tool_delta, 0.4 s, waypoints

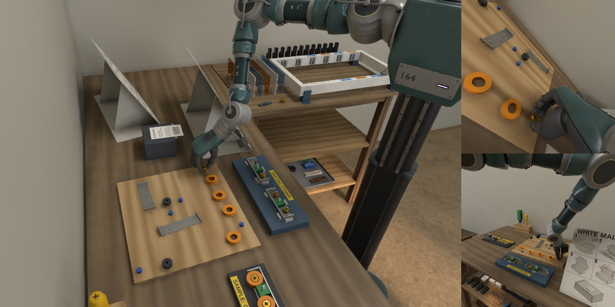R -60 719 876, -5 99 14, -94 0 -35, 10, tips 16 33 124, 24 58 126, 6 58 126, -10 40 62, -21 40 56. Base. Camera 754, 3 60 80, 100 -4 0

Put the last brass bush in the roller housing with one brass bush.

R505445449500500500490t500510497i499495499m500495497r500501496l500501497 B500500500
